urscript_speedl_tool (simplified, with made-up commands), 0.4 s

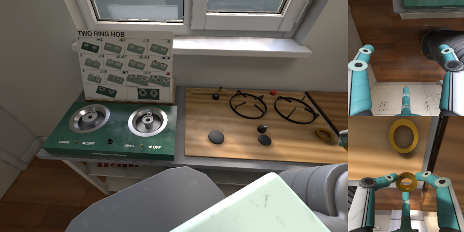R 654 490 277, 0 100 0, 86 0 -51, 43, tips 0 -29 145, 27 15 146, -25 14 145. L -504 275 121, 0 100 0, 90 0 43, 142, tips 0 82 147, 71 -41 147, -71 -41 147. Base. Head -25 49. Camera 561, 0 75 66, 100 0 0

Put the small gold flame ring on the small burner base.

right: speedl(in_tool([-0.092, -0.250, -0.062, 0.01, 0.00, -0.02]), a=5)
right: rq_move(204)
right: set_thumb([0.000, 0.000, 0.000])
right: set_index([0.000, 0.000, 0.000])
right: set_middle([0.000, 0.000, 0.000])
left: speedl(in_tool([0.000, -0.001, 0.000, 0.00, 0.00, 0.00]), a=5)
left: rq_move(0)
left: set_thumb([0.000, 0.000, 0.000])
left: set_index([0.000, 0.000, 0.000])
left: set_middle([0.000, 0.000, 0.000])
set_base([0.000, 0.000, 0.000])
set_head([0.00, 0.00])
